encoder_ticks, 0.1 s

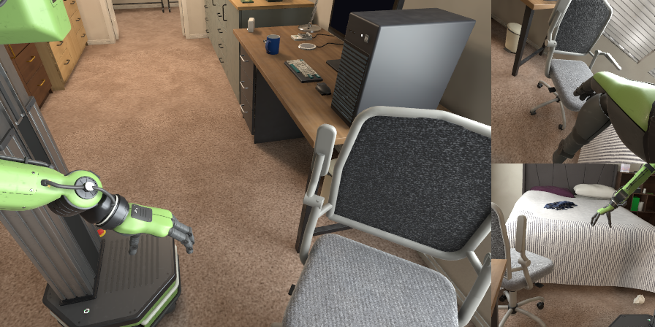R joints -52 67 112 -22 67, 282 -397 829, 2 0 -100, 100 0 2, 96, tips 15 -12 123, 21 106 124, 4 106 125, -13 107 122. Torso joints 784. Camera 366 -823 1377, 18 76 -63, 97 -23 1
1456,2806,3317,1801,2806,96,15,-12,123,21,106,124,4,106,125,-13,107,122,784

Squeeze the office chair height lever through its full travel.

1444,2836,3329,1791,2836,96,15,-12,123,21,106,124,4,106,125,-13,107,122,756
